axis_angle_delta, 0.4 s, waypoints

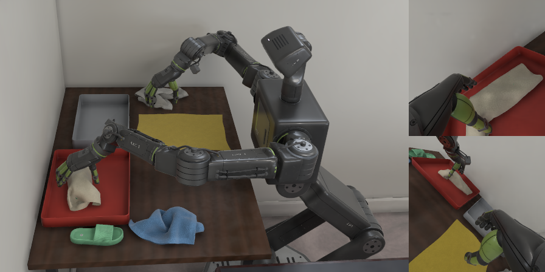R 409 -246 965, 0 -1 -100, 98 21 0, 70, tips 15 5 124, 21 89 125, 4 89 125, -13 90 121, -27 91 108. L 691 47 855, 10 0 -99, -99 0 -10, 96, tips 15 9 124, 21 -104 125, 4 -103 125, -13 -103 122, -28 -99 105. Base. Camera 505 1388 1935, -13 -82 -56, -99 12 6

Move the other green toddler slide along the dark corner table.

right position: 0.0 0.0 0.0; rotation: -0.36 0.93 -0.08 0.5; gripper: 7.0; thumb: 0.0 0.1 0.0; index: 0.0 0.0 0.0; middle: 0.0 0.0 0.0; ring: 0.0 -0.1 0.0; little: 0.0 0.0 0.0
left position: -1.0 1.6 4.5; rotation: 0.18 0.70 -0.69 0.1; gripper: 9.4; thumb: 0.0 -0.1 0.0; index: 0.0 0.3 0.0; middle: 0.0 0.2 0.0; ring: 0.0 0.2 0.0; little: 0.0 -0.2 -0.1
base: -0.1 0.0 0.0
